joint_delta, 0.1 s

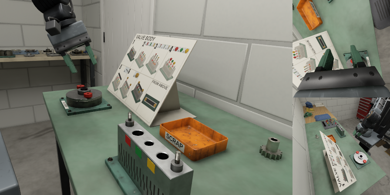R joints -23 -9 127 -29 58 -27, 389 54 190, 27 -34 -90, -85 36 -39, 49. Torso joints 467. Camera 154 -492 297, 62 72 -33, 77 -64 4

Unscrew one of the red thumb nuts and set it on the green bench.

R492554453577499686484
